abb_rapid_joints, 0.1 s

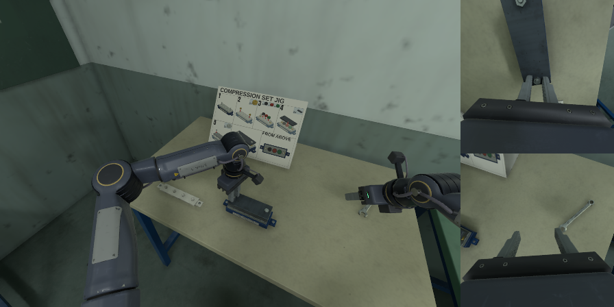R joints 109 21 101 113 136 -39 2, 444 -376 155, 56 5 -83, 9 -100 0, 68. L joints 11 69 72 83 105 -95 -63, 496 12 67, 0 0 -100, -77 63 0, 20. Torso joints 443. Base. Camera 57 3 646, 76 4 -65, 5 -100 0
T_ROB_R: MoveAbsJ [108.8,21.3,100.9,113.2,136.2,-39.1,1.5], vmax, fine, tool0;
T_ROB_R: g_MoveTo 67.9;
T_ROB_L: MoveAbsJ [10.9,69.4,72.5,82.7,105.4,-94.6,-62.9], vmax, fine, tool0;
T_ROB_L: g_MoveTo 19.6;
Set_torso [443.3];
Set_base [0.0,0.0,0.0];

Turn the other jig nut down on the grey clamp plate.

T_ROB_R: MoveAbsJ [108.9,21.3,101.4,113.0,136.3,-39.6,1.5], vmax, fine, tool0;
T_ROB_R: g_MoveTo 33.9;
T_ROB_L: MoveAbsJ [10.9,69.3,72.5,82.7,105.5,-94.7,-62.9], vmax, fine, tool0;
T_ROB_L: g_MoveTo 27.6;
